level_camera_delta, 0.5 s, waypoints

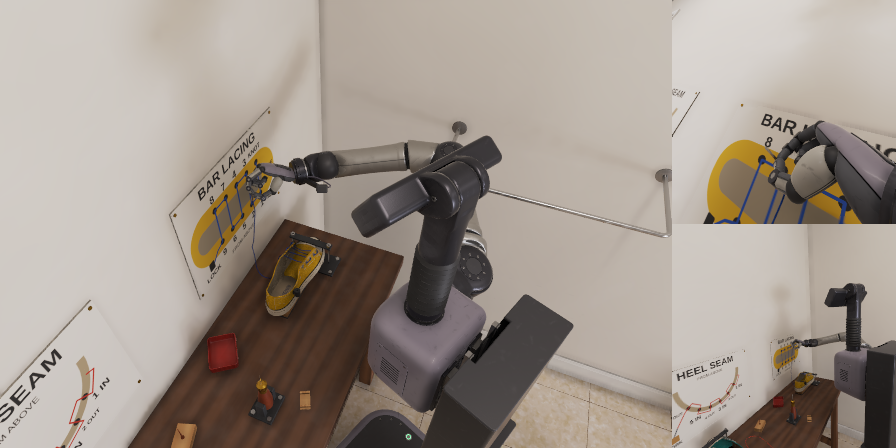R -199 763 810, -66 51 -55, -66 -74 12, 0, tips 15 32 91, 16 43 91, 6 38 52, -8 36 47. Base. Camera 1098, 0 73 69, 100 0 0

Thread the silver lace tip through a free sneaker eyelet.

R504607501562460482501t502514491i503488491m500500500r500499501 B501500500
